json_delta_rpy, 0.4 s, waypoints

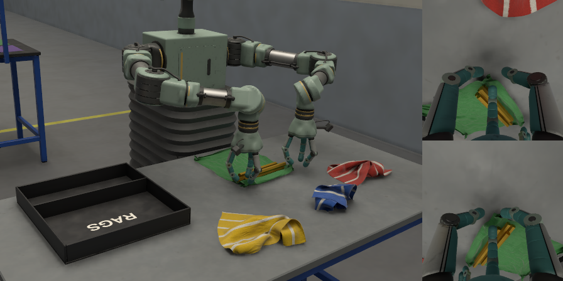R 543 -118 44, 0 0 -100, -100 -1 0, 33, tips 0 -25 147, 21 12 147, -22 13 147. L 530 129 41, 0 0 -100, 100 6 0, 37, tips 0 27 146, 23 -13 147, -23 -13 147. Base. Camera 1580 -1029 655, -75 56 -34, 59 81 4

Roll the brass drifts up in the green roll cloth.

{"right": {"position": {"x": -1.0, "y": 3.3, "z": -5.1}, "index": {"index_x": -0.2, "index_y": -0.6, "index_z": 0.0}, "middle": {"middle_x": -0.1, "middle_y": 0.0, "middle_z": 0.0}}, "left": {"position": {"x": -6.2, "y": -8.6, "z": -4.0}, "rotation": {"roll": 0.3, "pitch": 0.0, "yaw": 16.4}, "grip": 0.21, "thumb": {"thumb_x": 0.0, "thumb_y": -4.0, "thumb_z": -1.0}, "index": {"index_x": -6.0, "index_y": 3.0, "index_z": -2.0}, "middle": {"middle_x": 5.0, "middle_y": 3.0, "middle_z": -2.0}}, "base": {"forward": 0.0, "left": 0.1, "turn_left": 0.0}}
